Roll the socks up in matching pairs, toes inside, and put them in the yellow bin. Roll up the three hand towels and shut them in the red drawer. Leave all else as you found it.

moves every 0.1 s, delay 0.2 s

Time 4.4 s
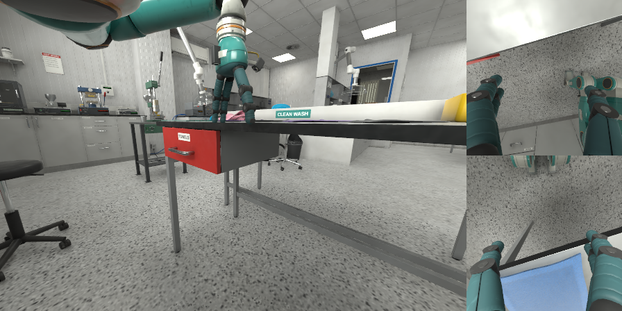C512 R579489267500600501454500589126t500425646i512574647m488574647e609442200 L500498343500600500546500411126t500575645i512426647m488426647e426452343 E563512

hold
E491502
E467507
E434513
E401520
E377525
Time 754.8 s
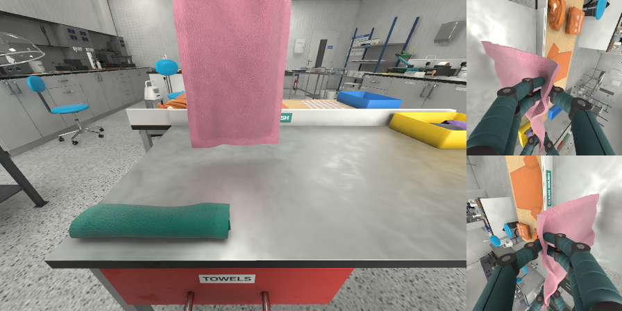C530 R518459350490570570500571429000t500492647i512506648m488505647e588423270 L483460352511570570500429571000t500507647i512493647m488495648e413433275 E500530

B491463500
B491465500
B491466500
B491468500
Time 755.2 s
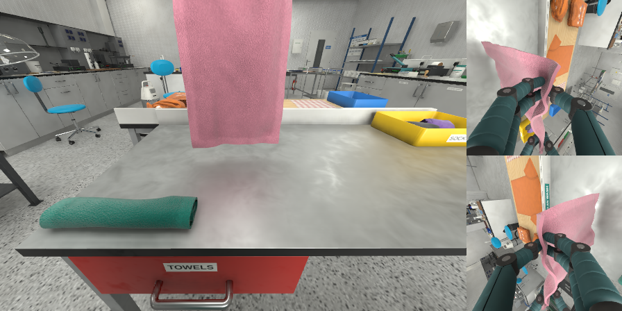C530 R518459350489570570500571429000t500492647i512506648m488505647e585423270 L483460352510570570500429571000t500507647i512493647m488495648e411433275 E500530

B492470500
R500500500 B493472500
B493474500
B494477500
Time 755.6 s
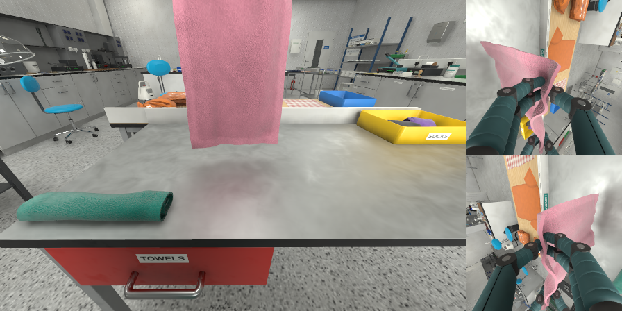C530 R518459350489570570500571429000t500492647i512506648m488505647e586423270 L483460352510570570500429571000t500507647i512493647m488495648e411433275 E500530

B495480500
B495483500
B496486500
B497489500
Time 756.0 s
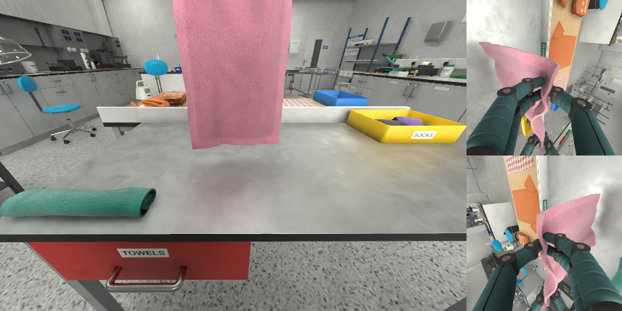C530 R518459350489570570500571429000t500492647i512506648m488505647e586423270 L483460352510570570500429571000t500507647i512493647m488495648e412433275 E500530

B498493500
B499496500
hold
hold
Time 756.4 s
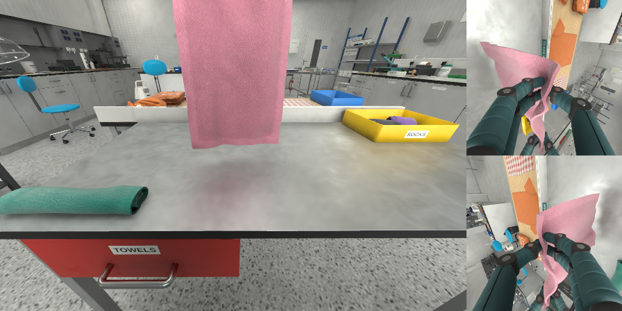C530 R518459350489570570500571429000t500492647i512506648m488505647e587423270 L483460352510570570500429571000t500507647i512493647m488495648e412433275 E500530

hold
hold
hold
hold
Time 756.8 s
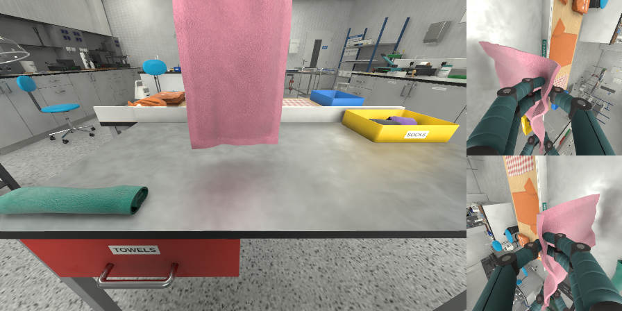C530 R518459350489570570500571429000t500492647i512506648m488505647e588423270 L483460352510570570500429571000t500507647i512493647m488495648e413433275 E500530

hold
hold
hold
hold
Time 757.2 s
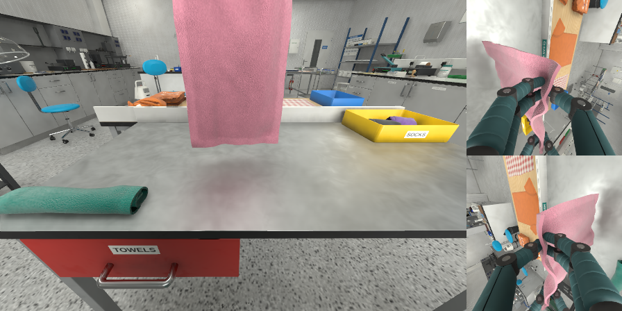C530 R518459350489570570500571429000t500492647i512506648m488505647e587423270 L483460352510570570500429571000t500507647i512493647m488495648e413433275 E500530

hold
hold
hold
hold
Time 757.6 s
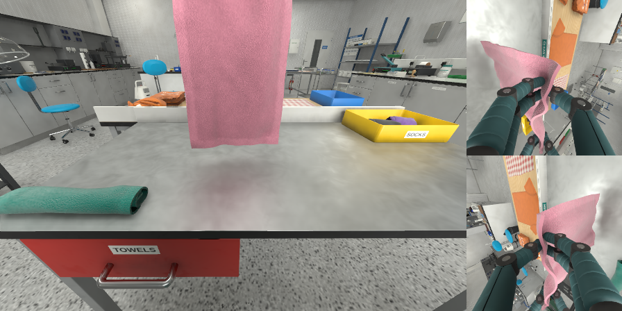C530 R518459350489570570500571429000t500492647i512506648m488505647e587423270 L483460352510570570500429571000t500507647i512493647m488495648e413433275 E500530

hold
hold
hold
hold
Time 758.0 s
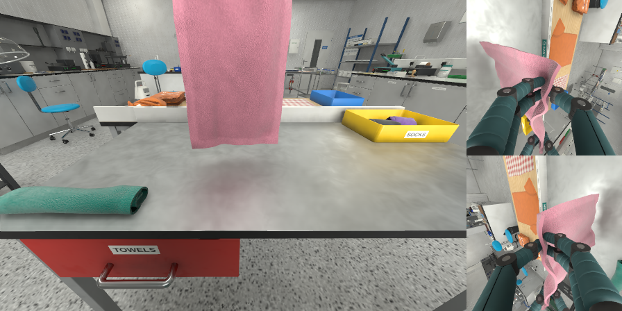C530 R518459350489570570500571429000t500492647i512506648m488505647e587423270 L483460352510570570500429571000t500507647i512493647m488495648e413433275 E500530

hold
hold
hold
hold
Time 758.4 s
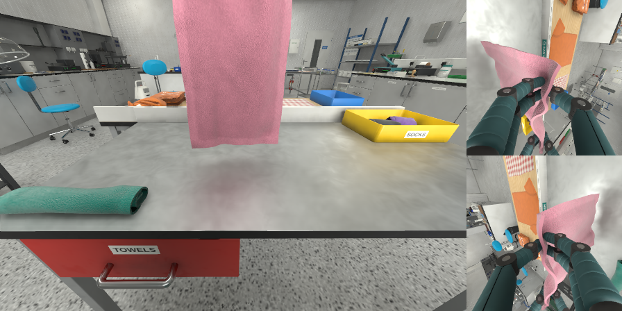C530 R518459350489570570500571429000t500492647i512506648m488505647e587423270 L483460352510570570500429571000t500507647i512493647m488495648e413433275 E500530

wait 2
R500500501 L500500501
R500500505 L500500505
R500501510501500500500 L500501511501500500500
R501502517502500500500 L499502517502500500500
R501503522502500500500 L499502522502500500500
R500504523502500500500 L500503523502500500500
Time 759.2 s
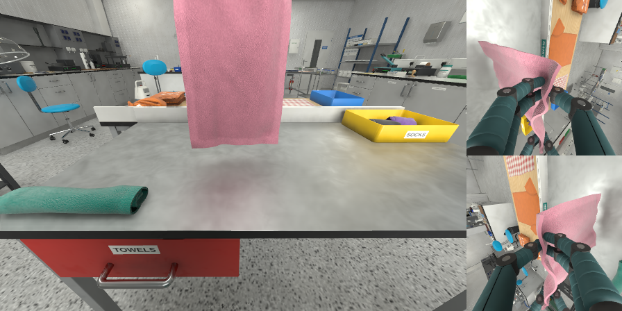C530 R518459352489570571500571430000t500492647i512506648m488505647e587424271 L483460354510570571500429570000t500507647i512493647m488495648e414434276 E500530

R501504523503500500500 L500503523503500500500
R501504523 L499504523503500500500
R501505522502500500500 L500505522503500500500
R500506522503500500500 L500506522
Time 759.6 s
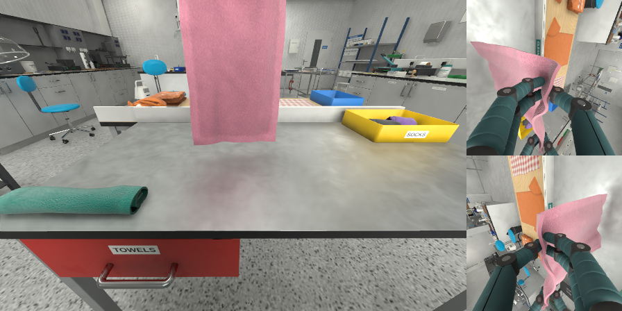C530 R518461362489568573500573432000t500492647i512506648m488505647e583427274 L483461364510568573500427568000t500507647i512493647m488495648e417436278 E500530

R500507522503500500500 L500506522502500500500
R500507521502500500500 L500506522503500500500
R500507521502500500500 L499506521503500500500
R501508521502500500500e488507506 L500508521
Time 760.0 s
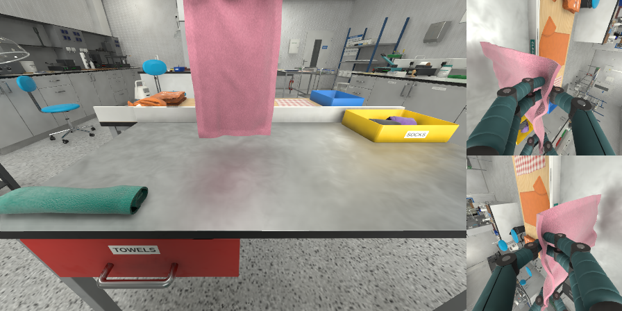C530 R519463371489566575500575434000t500492647i512506648m488505647e579432277 L483463373510566574500425566000t500507647i512493647m488495648e422440281 E500530

R500509520502500500500 L500509521502500500500
R500511520503500500500 L500511520503500500500
R500513519 L500512519
R500511515 L500511516
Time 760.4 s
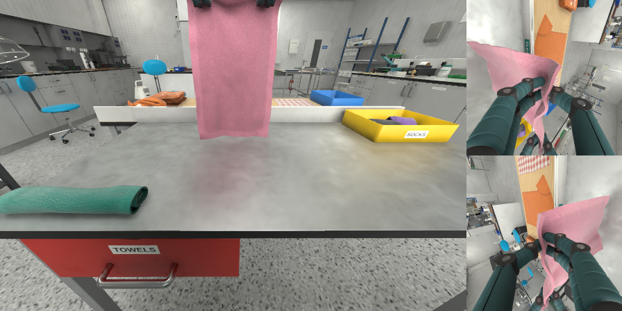C530 R519466382489563577500577436000t500492647i512506648m488505647e573435280 L483467383510564577500423564000t500507647i512493647m488495648e428443283 E500530

R500508510501500500500 L500508510501500500500
R500508501 L500507500
R500510492 L500510492501500500500e488500498
R500512485501500500500 L500514484e481499497
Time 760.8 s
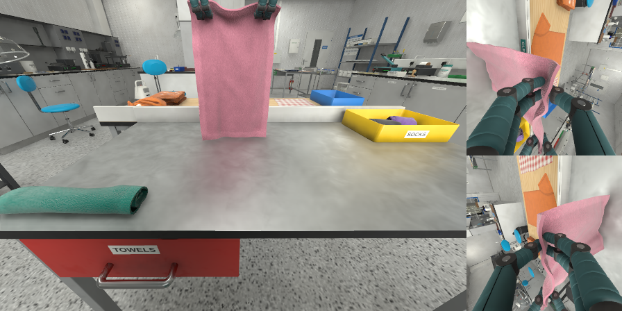C530 R519471388489562578500578438000t500492647i512506648m488505647e569440283 L483471390510562578500422562000t500507647i512493647m488495648e432447285 E500530

R500517480 L500518479
R500519478 L499520478499500500500
R500518478499500500500 L500518478
R500518477498500500500 L500518476498500500500
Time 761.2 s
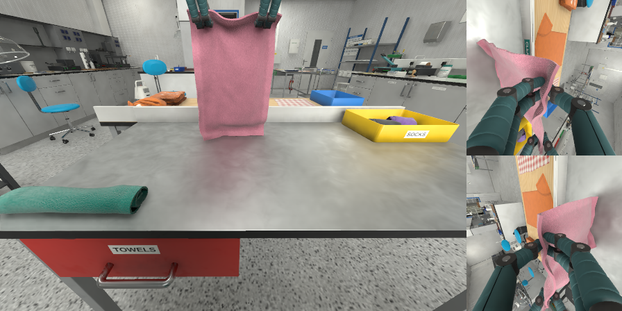C530 R519476384489561578500579439000t500492647i512506648m488505647e575440282 L483476385510561579501421561000t500508647i512493647m488495648e425448284 E500530

R500518476 L500518476
R500517477498500500500e510497496 L500518477498500500500
R500518478 L500519477498500500500
R500518478498500500500 L500519477498500500500
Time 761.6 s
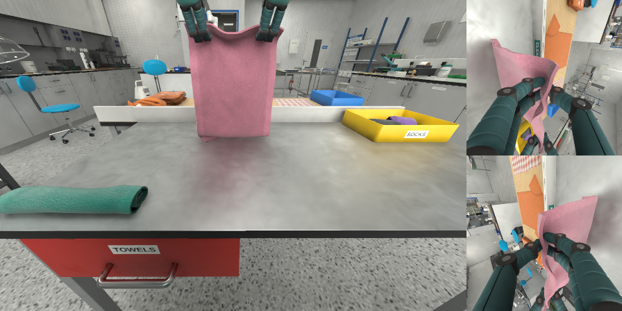C530 R519485372489562577500578437000t500492647i512506648m488505647e582440280 L483485374510562578500422563000t500507647i512493647m488495648e417449282 E500530

R500520478 L500519478
R500519479 L500519479499500500500
R500520479 L500521479
R500520479499500500500 L500521478499500500500
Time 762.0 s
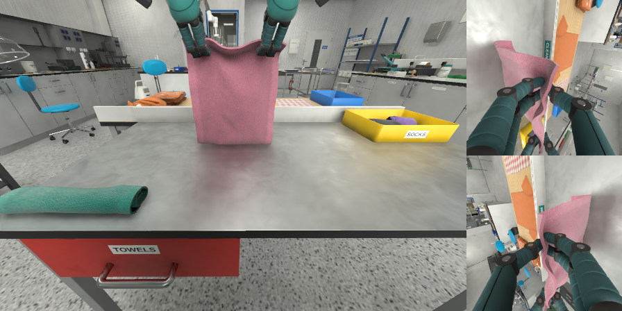C530 R519492363489564576500576435000t500492647i512506648m488505647e586440279 L483493365510564576500423564000t500507647i512493647m488495648e412452281 E500530

R500520479 L499520479498500500500
R500521479499500500500 L500520479
R500521479 L501521479
R500521479499501499500 L500521479499500500500
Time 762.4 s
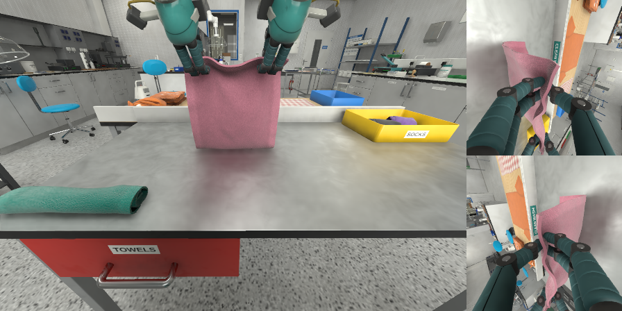C530 R519502353489565575500576435000t500492647i512506648m488505647e590443278 L482503354510565575500424566000t500507647i512493647m488495648e408455280 E500530

R499521479 L500521479
R499521479499500500500 L499521479499500500500
R500520479 L500521479
R500521479499500500500 L500521479499500500500
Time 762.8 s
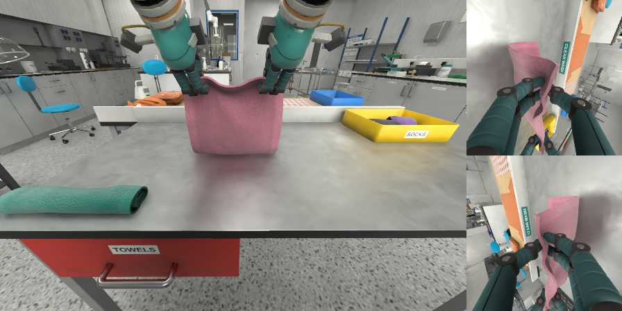C530 R519510344490566575500575434000t500492647i512506648m488505647e591447279 L483511346511566574500425566000t500507647i512493647m488495648e406459279 E500530

R500521480499500500500 L500521479498500500500
R499522479 L500521479
R499521479499500500500 L500521480
R500521480 L500521480499500501500e501510500
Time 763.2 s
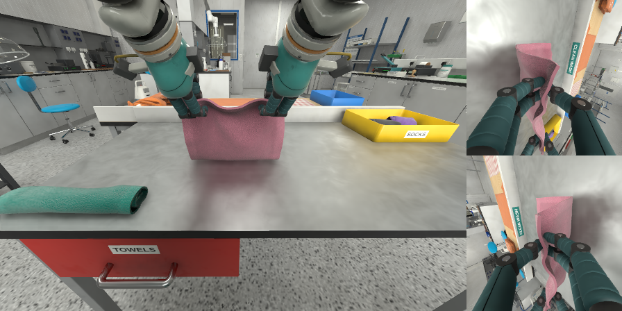C530 R519521334490567573500574433000t500492647i512506648m488505647e592452279 L482521336511567573500426568000t500507647i512493647m488495648e405464279 E500530

R500521480499500500500 L500521479e502510500
R500522479 L501521479499500500500
R500522479499500500500 L500522479
R500521479499500500500 L500521479499500500500
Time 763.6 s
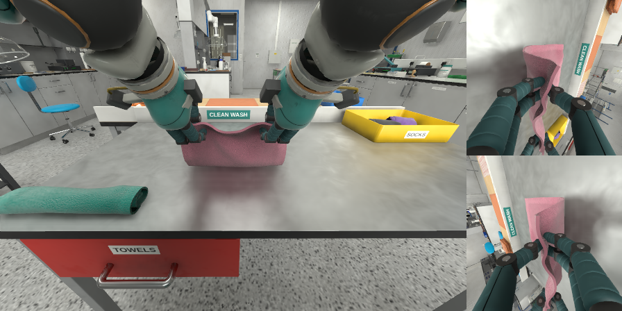C530 R519530325490568573500573432000t500492647i512506648m488505647e592458280 L482530326510568573500427568000t500507647i512493647m488495648e405470279 E500530

R500520479499500500500 L500520479
R500520478 L500520479499500500500
R499520478499500500500 L500520478498500500500
R500520478498500500500 L500520478
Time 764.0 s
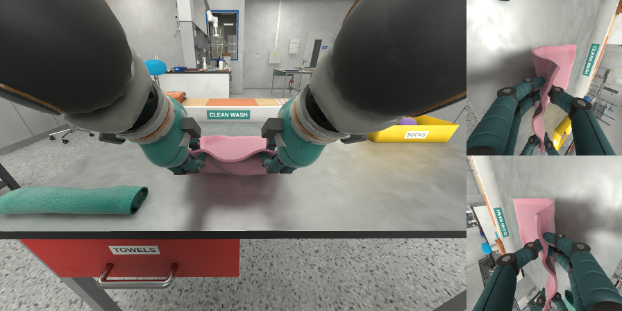C530 R519539316490569572500572431000t500492647i512506648m488505647e591466281 L483540317510569572500428569000t500507647i512493647m488495648e405477278 E500530

R500520478 L500519478499500500500
R500519478499500500500e493516502 L500519478498500500500
R500519477498500500500 L500519477
R500519477497500500500 L500519477498500500500
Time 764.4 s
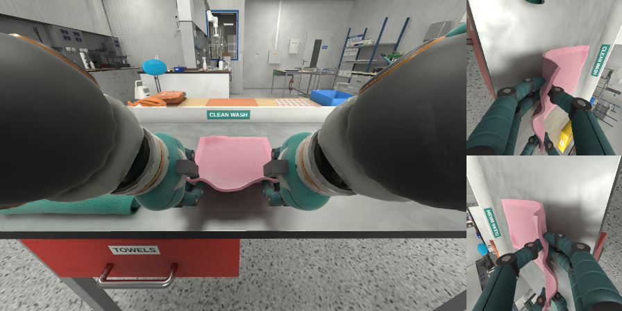C530 R519547307489570570500571429000t500492647i512506648m488505647e589474282 L483548309511570570500429571000t500507647i512493647m488495648e406484278 E500530

R500518478497500500500 L500517478497500500500
R500514482498500500500 L500514482
R500510487498500500500 L500510487498500500500
R499506493 L500506493
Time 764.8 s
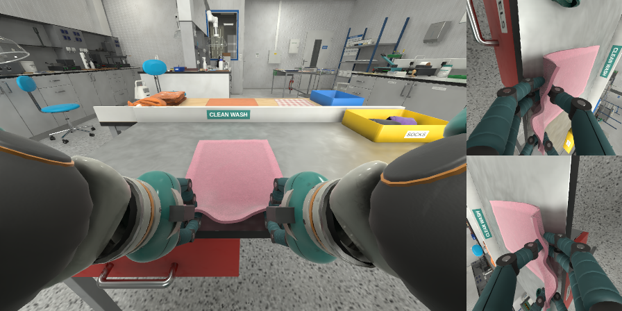C530 R519555297490573568500568427000t500492647i512506648m488505647e587481282 L482555299511572568500431573000t500507647i512493647m488495648e407491276 E500530

hold
R500500500 L500500500
hold
hold
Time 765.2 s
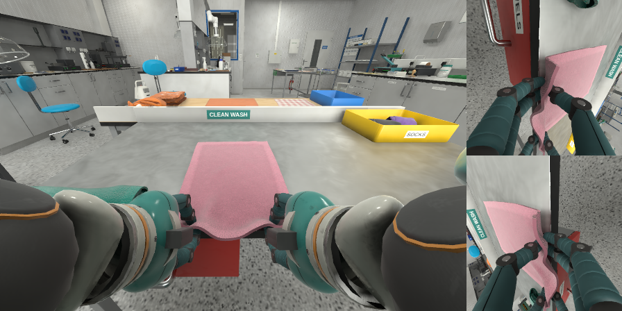C530 R518559292489574566500567426000t500492647i512506648m488505647e586484281 L483559294511574567500433574000t500507647i512493647m488495648e408494276 E500530

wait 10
R501499501496500500500 L499499501496500500500
R501498503492500500500 L499498503492500500500
R502496505487500500500 L499496505487500500500
R502496505483500500500 L499496505483500500500
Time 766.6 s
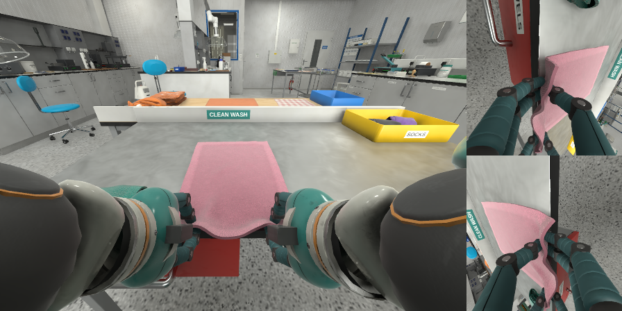C530 R519559293490577563500564423000t500492647i512507648m488505647e586483281 L482559294511577563500436577000t500507647i512493647m488495648e407493276 E500530

R502495506482500500500 L498495506482500500500
R501496506482500500500 L498496505482500500500
R501496506481500500500 L499496506481500500500
R501497506481500500500 L500496506481501500500
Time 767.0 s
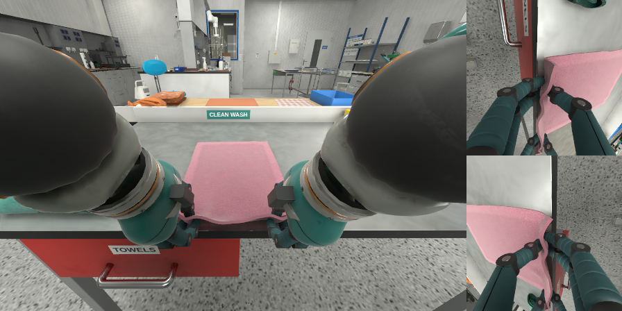C530 R520558294490588546500546411000t500492647i512507648m488505647e591473281 L482558296510588546500454589000t500507647i512493648m488495648e404485277 E500530

R501498506481500500500 L500496507482500500500
R501498506481500500500e496488501 L500498506482499500500
R500498506482501501500e495493502 L500498506482499499500
R500498506482501501500 L500498507482499499500
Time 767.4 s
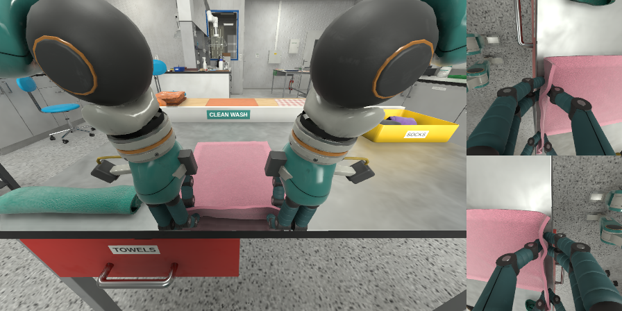C530 R520556296490597520500520402000t500493647i512507648m488506647e592465281 L481556298510597520500480598000t500507647i512493648m488495648e404477278 E500530

R500500505481501500500 L500499507481499500500
R500499506481501500500 L500499507481499500500e514502505
R500500505481501501500 L500500507482499499500t500489495e515504505
R500500506481501501500 L500500507482499499500
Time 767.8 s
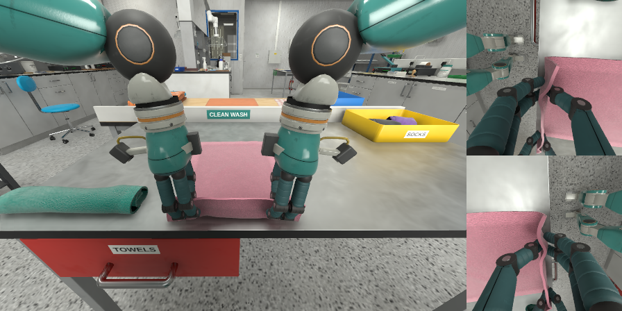C530 R520555299490599490498490401000t500493646i512507648m488506648e589465282 L481556301510599489498511599000t500507647i512493648m488495648e408477280 E500530

R500502506481502501500 L500502507482499500500
R500501507482502501500 L500501508482498500500
R501502507482501501500 L500502508482498499500
R500504506482502501500 L500504508482498499500
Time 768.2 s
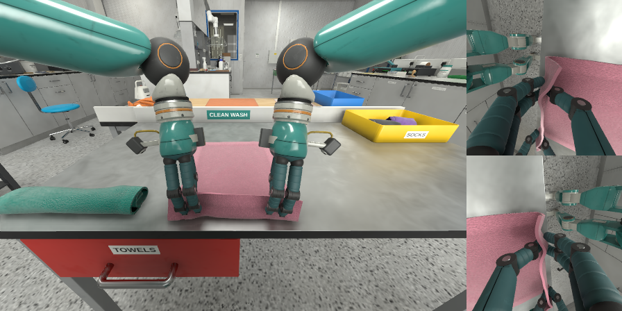C530 R520556302488592463496462407000t500493646i512507648m488506648e584472283 L481556303512592463496537593000t500507647i512493648m488495648e415481282 E500530

R500505507482502501500 L499505509483498499500
R500505508483502501500 L499505509483498499500
R500505507486502501500 L500505508486499499500
R501504505490501500500 L501504505490499499500
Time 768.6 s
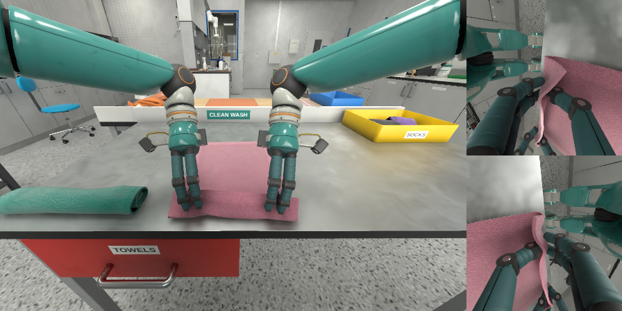C530 R520557304485579440495439421000t500493646i512507648m488506648e573482285 L481557306515579440495561579000t500507647i512493648m488494648e428488284 E500530

R501502502495501500500 L500502503
R500500501 L499501501499499501500
hold
hold
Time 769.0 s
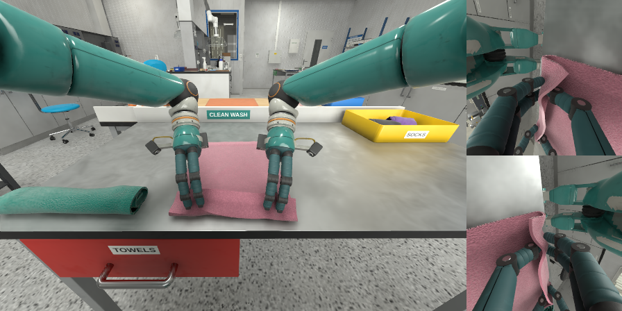C530 R520558306483570431494429430000t500493646i512507648m488506648e561490284 L481558308517570431494571570000t500507647i512493648m488494648e443493284 E500530

hold
hold
R500500500
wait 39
L500500500501500500500
R501499502505499499500t500508496i500493496m500494497 L499499502506501500500t500493496i500506497m500507496
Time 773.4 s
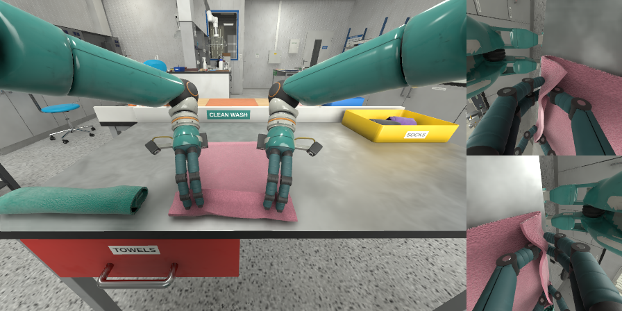C530 R520558306483571431494429429000t500493646i512507648m488506648e561490284 L481558308517570431494571570000t500507647i512493648m488494648e443493284 E500530

R502498504511498499500t500497498i500503498m500504498e525480504 L497498504511501501500t500503498i500496498m500497498
R503497505514499499500t500486499i500513498m500514499e527477504 L498497504513501501500t500514499i500487499m500486499e470484502
R502499504514499499500t500483500i500516499m500516500 L499498503513501501500t500517500i500485500m500483499
R500498504514499499500t500485500i500515500m500515500 L500497504513502501500t500515500i500486500m500484499
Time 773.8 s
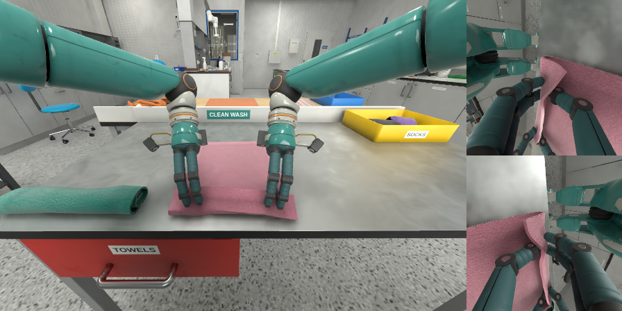C530 R520557307485578439494437422000t500492645i512508647m488508647e566486285 L481558309515578439494562578000t500508646i512492647m488493647e436490284 E500530

R499499504513499499500t500493500i500508500m500507500 L500499503513502501500t500507500i500493500m500492500
R500499505513498499500i500503500 L500499503514501500500m500497500
R500500505514498499500 L500499504514501500500
R500500505514499499500 L500500504513501501500
